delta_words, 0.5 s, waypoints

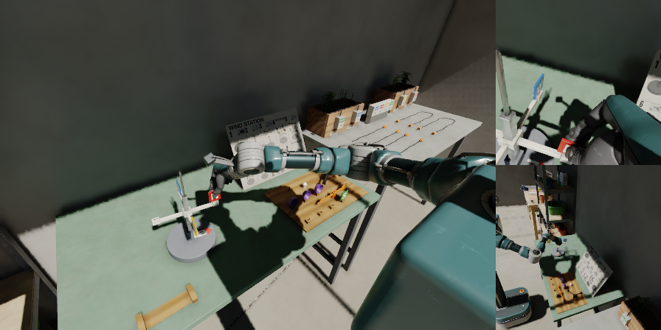R -101 499 579, -32 94 -10, -36 -2 93, 0, tips 16 37 125, 25 50 126, 7 52 126, -11 43 56, -22 42 51. Base. Camera 683, 1 56 83, 100 -2 0

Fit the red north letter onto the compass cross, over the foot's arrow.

R right 0 open 7t500496501i500506502m500504500r500500500l501500500 B500500500
